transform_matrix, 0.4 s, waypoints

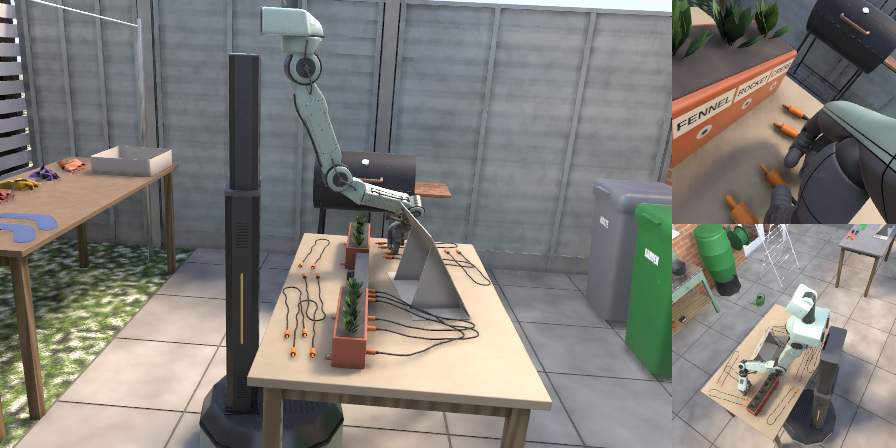R 487 169 13, -13 -5 -99, -2 100 -4, 12, tips 22 35 129, 23 79 130, 8 53 90, -13 48 80. Base. Camera -34 -1981 803, 12 95 -30, 99 -11 5
matrix: -0.992 -0.018 -0.127 0.487 -0.012 0.999 -0.047 0.169 0.127 -0.045 -0.991 0.013; gripper: 0.012; thumb: 0.022 0.035 0.129; index: 0.023 0.079 0.130; middle: 0.008 0.053 0.090; ring: -0.013 0.048 0.080
base: 0.000 0.000 0.000

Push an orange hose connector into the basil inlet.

matrix: -0.992 -0.017 -0.125 0.485 -0.011 0.999 -0.046 0.169 0.126 -0.044 -0.991 -0.002; ring: -0.013 0.049 0.079
